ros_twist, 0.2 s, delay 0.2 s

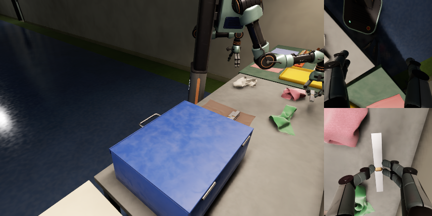R 557 -267 917, 7 -2 -100, 87 -49 7, 14, tips 0 -15 144, 12 16 146, -12 17 146. L 197 266 918, 0 0 -100, -26 97 0, 126, tips 0 75 145, 12 -74 147, -12 -74 147. Base. Camera -251 -1371 1458, -8 84 -54, 100 10 0

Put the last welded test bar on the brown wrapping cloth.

right_twist: {linear: {x: -0.060, y: 0.051, z: 0.011}, angular: {x: -0.06, y: -0.15, z: 0.55}}
right_gripper: {position: 0.000}
right_thumb: {thumb_x: 0.000, thumb_y: 0.000, thumb_z: 0.000}
right_index: {index_x: 0.000, index_y: 0.000, index_z: 0.000}
right_middle: {middle_x: 0.000, middle_y: 0.000, middle_z: 0.000}
left_twist: {linear: {x: 0.000, y: 0.000, z: 0.000}, angular: {x: 0.00, y: 0.00, z: 0.00}}
left_gripper: {position: 0.126}
left_thumb: {thumb_x: 0.000, thumb_y: 0.000, thumb_z: 0.000}
left_index: {index_x: 0.000, index_y: 0.000, index_z: 0.000}
left_middle: {middle_x: 0.000, middle_y: 0.000, middle_z: 0.000}
cmd_vel: {linear: {x: 0.000, y: 0.000}, angular: {z: 0.00}}
